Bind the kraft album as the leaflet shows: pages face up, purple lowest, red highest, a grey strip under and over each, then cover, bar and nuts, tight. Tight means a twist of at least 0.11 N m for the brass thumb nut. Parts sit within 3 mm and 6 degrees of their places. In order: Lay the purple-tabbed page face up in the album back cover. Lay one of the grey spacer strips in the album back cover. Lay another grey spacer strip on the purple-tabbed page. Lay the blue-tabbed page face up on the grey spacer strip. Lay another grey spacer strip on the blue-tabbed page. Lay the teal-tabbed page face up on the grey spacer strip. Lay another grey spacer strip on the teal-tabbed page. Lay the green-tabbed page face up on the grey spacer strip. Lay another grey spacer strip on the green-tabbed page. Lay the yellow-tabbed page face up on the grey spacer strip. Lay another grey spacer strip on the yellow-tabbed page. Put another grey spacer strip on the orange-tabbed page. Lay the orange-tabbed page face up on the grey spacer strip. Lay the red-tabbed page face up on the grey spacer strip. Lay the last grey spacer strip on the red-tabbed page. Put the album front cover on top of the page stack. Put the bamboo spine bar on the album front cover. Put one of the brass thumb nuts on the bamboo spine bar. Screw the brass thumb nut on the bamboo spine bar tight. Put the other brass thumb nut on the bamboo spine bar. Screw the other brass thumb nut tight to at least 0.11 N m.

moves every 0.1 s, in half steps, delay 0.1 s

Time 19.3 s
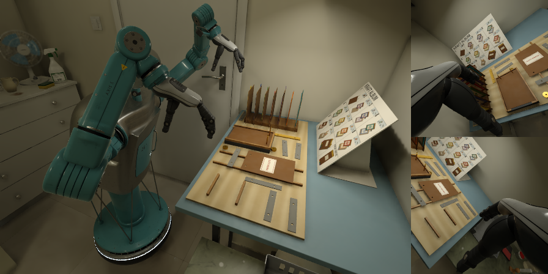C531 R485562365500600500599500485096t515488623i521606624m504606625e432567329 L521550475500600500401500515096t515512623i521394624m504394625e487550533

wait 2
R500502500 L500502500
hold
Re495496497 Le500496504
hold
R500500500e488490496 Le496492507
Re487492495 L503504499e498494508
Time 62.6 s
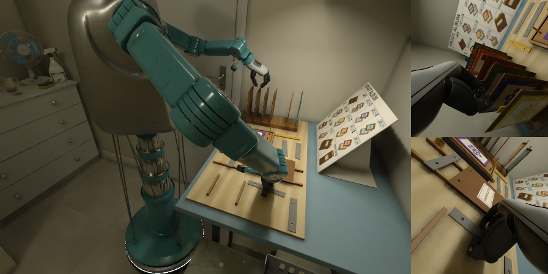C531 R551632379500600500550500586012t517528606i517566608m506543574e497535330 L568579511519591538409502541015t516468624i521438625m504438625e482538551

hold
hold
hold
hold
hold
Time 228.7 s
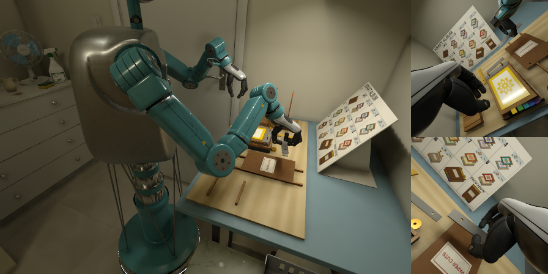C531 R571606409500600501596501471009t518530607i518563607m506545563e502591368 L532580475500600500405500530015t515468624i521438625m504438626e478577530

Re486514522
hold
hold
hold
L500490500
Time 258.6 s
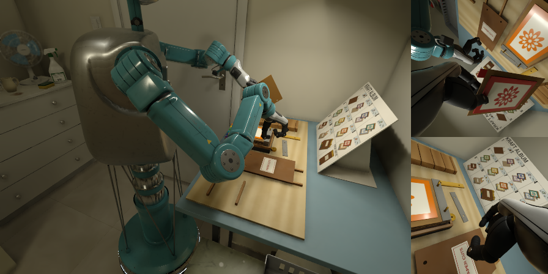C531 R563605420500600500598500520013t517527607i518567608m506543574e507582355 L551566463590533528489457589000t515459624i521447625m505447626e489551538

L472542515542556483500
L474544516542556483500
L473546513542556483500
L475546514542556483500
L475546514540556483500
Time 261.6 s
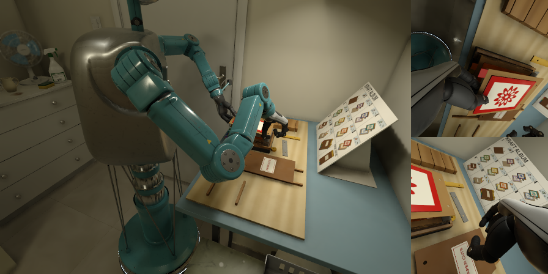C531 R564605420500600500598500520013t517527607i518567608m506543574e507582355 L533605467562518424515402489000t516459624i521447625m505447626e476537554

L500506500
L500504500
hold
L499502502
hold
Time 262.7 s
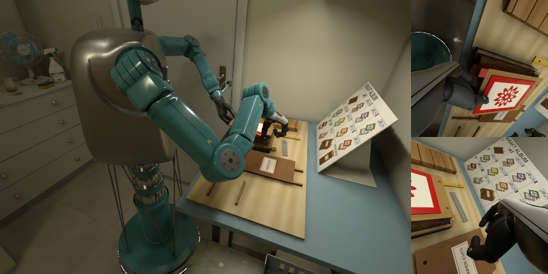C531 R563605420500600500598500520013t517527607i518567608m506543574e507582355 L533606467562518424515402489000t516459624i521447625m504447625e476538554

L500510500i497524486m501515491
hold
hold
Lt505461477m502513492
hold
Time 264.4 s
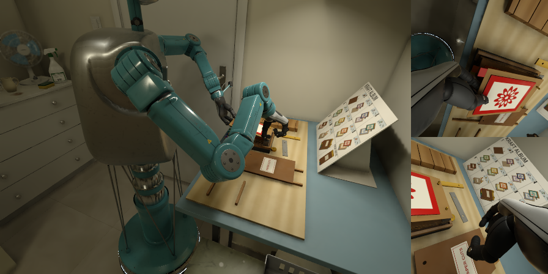C531 R564604420500600500598500520013t517527607i518567608m506543574e507582355 L533607467562521424518402487000t515459624i520446625m501447626e478537553

R527502525500518500500 L498500499503502504500t501501500i502499500
R543518538500528500500 L500500500506500505500t500502500i501499500m500499500
R554530548500534500500 L500500500510500507500t500502499i500498499m500498499
R560538553501538498500 L497500501512500511500t500505499i500495499m500494499
R564540555499538497500 L497502501516502513500t500507500i499492500m501493500e531452471
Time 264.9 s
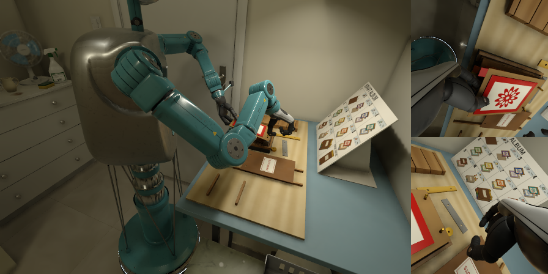C531 R575609430499600500600501496013t517527607i518567608m506543574e512581372 L533608467560530425523405481006t516464624i522442625m501443625e481532550

R562542554499538497500 L496502500518502514500t500505500m502495500
R556544549501536498500 L493502501518502514500m502498500
R536550534501526498500 L487502504515500514500i500501500m502500500
R519552519501514498500 L481502506514500512500i500502500
R508544506 L476502508
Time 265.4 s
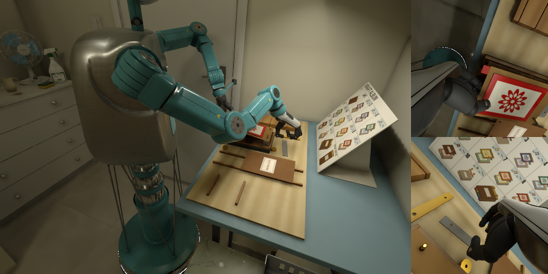C531 R587621441499600500595501470013t517527607i518567608m506543574e514576393 L530609468555547430534412467016t516469624i521437625m504438625e487522543

R504528502 L472498510503502504500
R500514500 L462490517i500501500
L456476520499498502500e462498539
Re504498497 L465462516493484505500e454506546
L486454511485466512500
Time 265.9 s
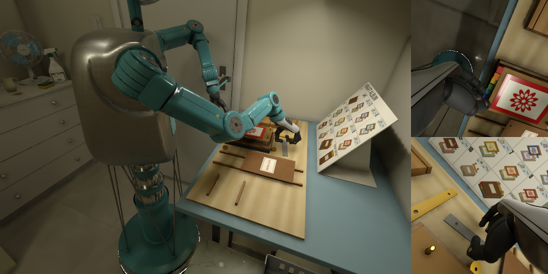C531 R587625441500600500595500470013t517527607i518567608m506543574e514577394 L521606472554548431536413467016t516469624i521438625m504438625e483521548

R502498501 L507468504475450519500
L521488498470440523500
L529500497468436524500
L525500499468434524500
L521498502468432524500
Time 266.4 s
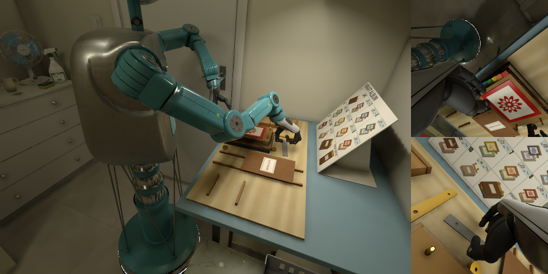C531 R587625441500600500595500470013t517527607i518567608m506543574e514576393 L526600473577547456558420517016t516469624i521438625m504438625e476527554

L518498505468432524500
L518498509468434524500
L517498511468434524500
L514496512466432523500
L511496514465432525500
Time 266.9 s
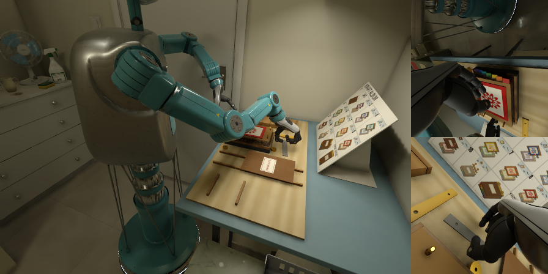C531 R587624441500600500595500470013t517527607i518567608m506543574e514576393 L531600476582555487549442566016t516469624i521438625m504438625e474534556

L510496516467432526500
L511498517468432524500
L511498519468432524500
L510496521468434524500
L510496523468434524500e488514505
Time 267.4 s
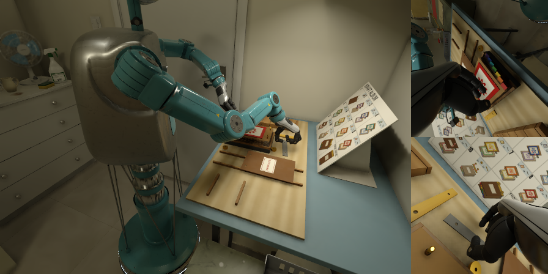C531 R587624441500600500595500470013t517527607i518567608m506543574e514576393 L533600482567573515507474596016t516469624i521438625m504438625e469542558

L510496525468432524500
L509498527467432526500
L506498528468434524500
L501498532468434524500
L495498536468434524500
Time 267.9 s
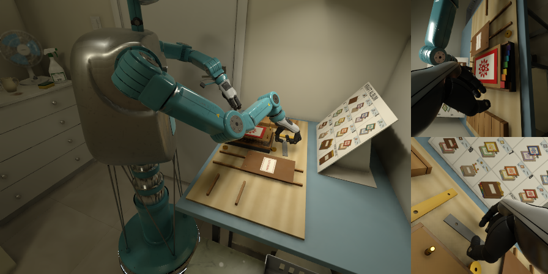C531 R587624441500600500595500470013t517527607i518567608m506543574e514577393 L534600489537590523452497588016t516469624i521438625m504438625e466546559

L486498540468436522500
L478498543470438523500
L471498544471442521500
L469502543474446520500
L475510536479456514500
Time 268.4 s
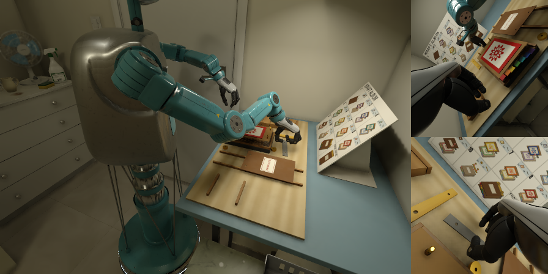C531 R587624441500600500595500470013t517527607i518567608m506543574e514577393 L527600499508599508413503549016t516469624i521438625m504438625e457547563

L482520527486470511500
L489524512492484507500e489498503
L497522505
L500512500
hold
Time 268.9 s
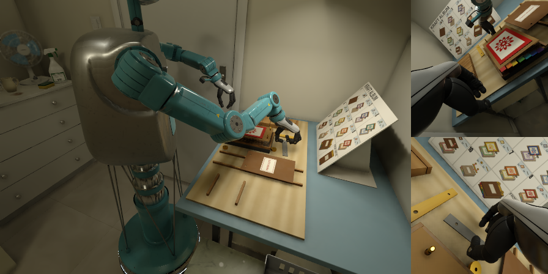C531 R587625441500600500595500470013t517527607i518567608m506543574e514577393 L524605504500600500405500531016t516469624i521438625m504438625e451547565

hold
hold
R500508500
R500516500
R500522500
R499522502
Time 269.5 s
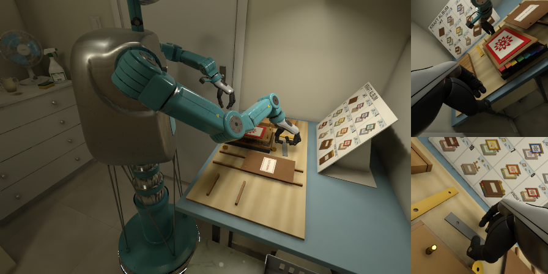C531 R587627441500600500595500470013t517527607i518567608m506543574e514577394 L524605504500600500405500531016t516469624i521438625m504438625e451547565

R499522502
R502518501
R500514500
R500508500
R500504500
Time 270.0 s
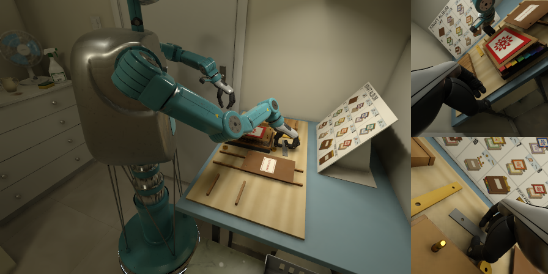C531 R587631441500600500595500470013t517527607i518567608m506543574e513578395 L524605504500600500405500531016t516469624i521438625m504438625e451547565

hold
Ri499500500
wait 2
Rt500506499i500495500
hold
Ri500495500
Rt500498500i500499500
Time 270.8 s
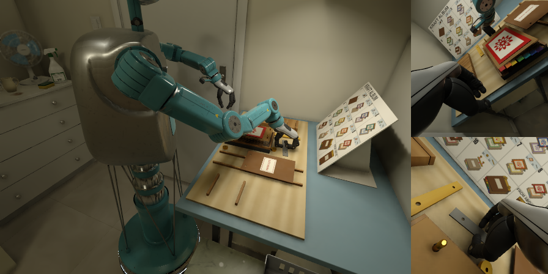C531 R587631441500600500595500470008t517530607i518564608m506543574e513577395 L524605504500600500405500531016t516469624i521438625m504438625e451547565

R498502499t500500499i500497499m500500499
Rt500502498i501496498m500500497
hold
Rt501504498i501495498m500500497
Rm500500497
Rm500500497
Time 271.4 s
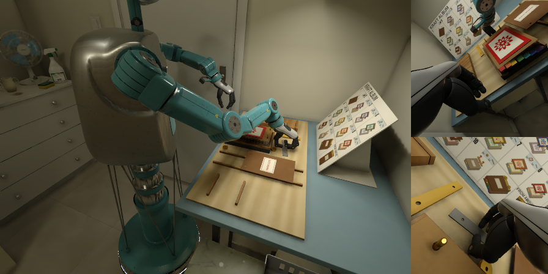C531 R587631441500600500595500470008t518530606i518563608m507544570e513578395 L524605504500600500405500531016t516469624i521438625m504438625e451547565

Rm500500497
hold
R500498500m500500497
R500494500
R502486501t500504498m500500497
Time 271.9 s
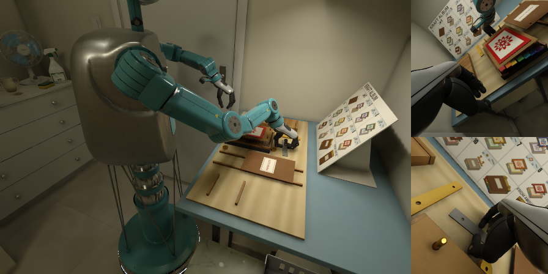C531 R587631441500600500595500470008t518530606i518563608m507544566e513578395 L524605504500600500405500531016t516469624i521438625m504438625e451547565

R502478501
R500474500
R500474500m500501499
R500478500
R500484500
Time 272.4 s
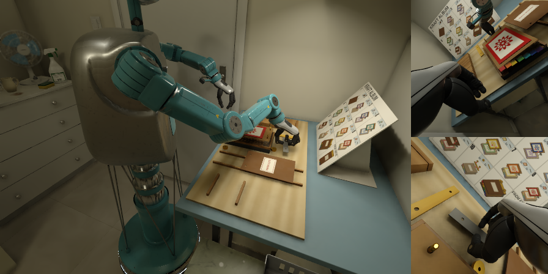C531 R587626441500600500595500470008t518530606i518563608m507544563e513577394 L524605504500600500405500531016t516469624i521438625m504438625e451547565

R500492500
hold
hold
R500492500
R500482500
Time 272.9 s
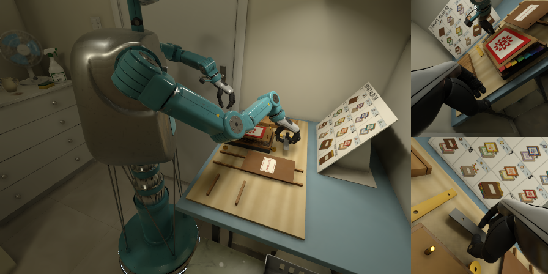C531 R587624441500600500595500470008t518530606i518563608m507545563e514577393 L524605504500600500405500531016t516469624i521438625m504438625e451547565

R500466500
R496454503
R479444510500504500500
R460442520500508500500e502496501
R440458530503510499500e492506507
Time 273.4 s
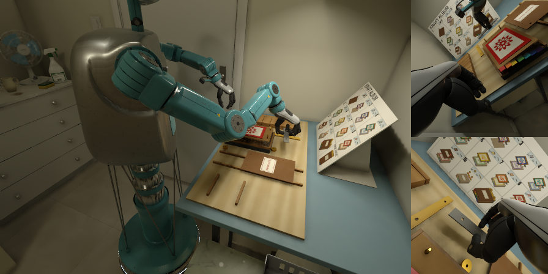C531 R584613442500600501595500468008t518530606i518563608m507545563e515576393 L524605504500600500405500531016t516469624i521438625m504438625e451547565

R431478534503512499500
R434494531503510499500
R449502525503508499500 L500502500
R472512515
R491516504
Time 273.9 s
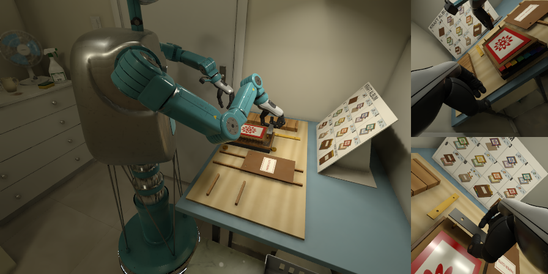C531 R569610450502600503592500460008t518530606i518563608m507545563e510580396 L524605504500600500405500531016t516469624i521438625m504438625e451547565

hold
R500504500
hold
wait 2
R500506500500502500500
R502510501e505496496
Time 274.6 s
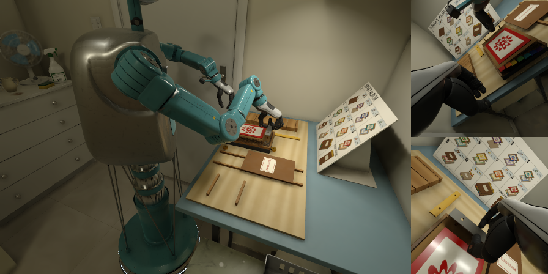C531 R569611450502600503592500460008t518530606i518563608m507545563e510580396 L524605504500600500405500531016t516469624i521438625m504438625e451547565

R500512500e509494491
R500508500e509494491
R500506500
R500504500t499503499
R500504500
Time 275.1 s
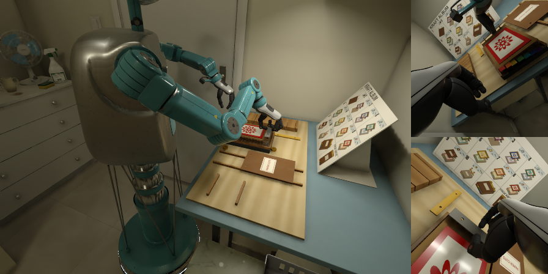C531 R569613450502600503591500460008t518530606i518563608m507545563e511579395 L524605504500600500405500531016t516469624i521438625m504438625e451547565

R501506498
R503508499
R500510500
hold
hold
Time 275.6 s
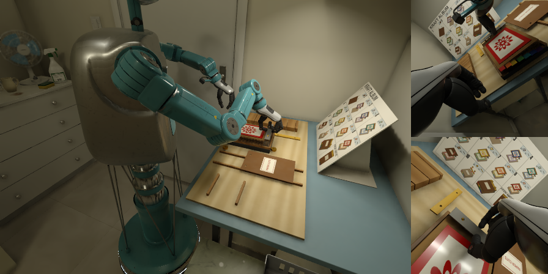C531 R569615450502600503591500460009t518530607i518562608m507545563e511580395 L524605504500600500405500531016t516469624i521438625m504438625e451547565

R500500500
hold
hold
R500502500t499504497
R500504500
R500508500
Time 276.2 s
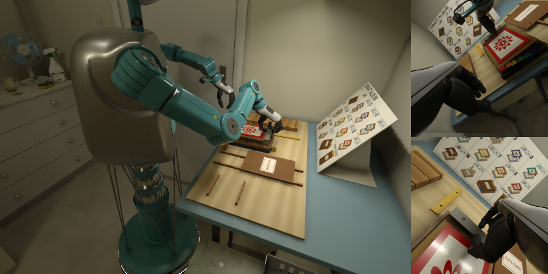C531 R569615450502600503591500460008t518530607i518563608m507545563e511580395 L524605504500600500405500531016t516469624i521438625m504438625e451547565

R500508500
R500508500
hold
hold
R501504498t500502499i501497499
Rt500500501i500499500
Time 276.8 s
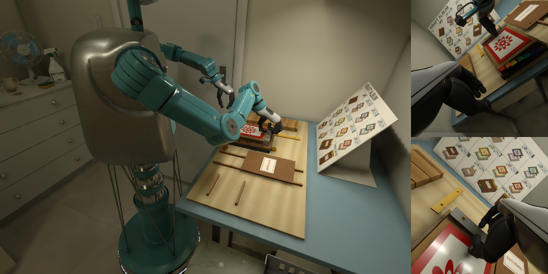C531 R569617450502600503591500460008t517530606i518563608m507545563e510580395 L524605504500600500405500531016t516469624i521438625m504438625e451547565

Rt500499500i500501500
Rt500498500i500502500
R500500500t499497500i499504500m500500501
Rt499492500i499509499m500499505
Rt497488501i498513500m500500506
